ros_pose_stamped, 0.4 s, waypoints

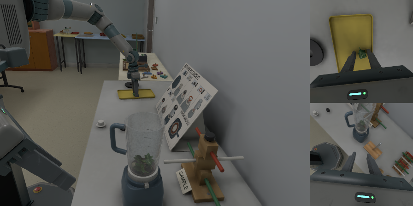R 512 -345 274, 28 41 -87, 83 -56 0, 44. L 411 666 18, 9 5 -99, 50 -87 0, 44. Base. Camera 709 -596 550, -12 90 -42, 99 15 6
right_pose: {position: {x: 0.5118, y: -0.3455, z: 0.2735}, orientation: {x: -0.853, y: -0.453, z: -0.228, w: 0.122}}
right_gripper: {position: 0.0443}
left_pose: {position: {x: 0.4105, y: 0.6664, z: 0.0181}, orientation: {x: -0.964, y: -0.259, z: -0.050, w: 0.014}}
left_gripper: {position: 0.0438}
base: {forward: 0.0000, left: 0.0000, turn_left: 0.000}

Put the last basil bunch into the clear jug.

right_pose: {position: {x: 0.5118, y: -0.3456, z: 0.2736}, orientation: {x: -0.853, y: -0.453, z: -0.228, w: 0.122}}
left_pose: {position: {x: 0.4109, y: 0.6664, z: 0.0185}, orientation: {x: -0.965, y: -0.257, z: -0.051, w: 0.014}}
left_gripper: {position: 0.0393}
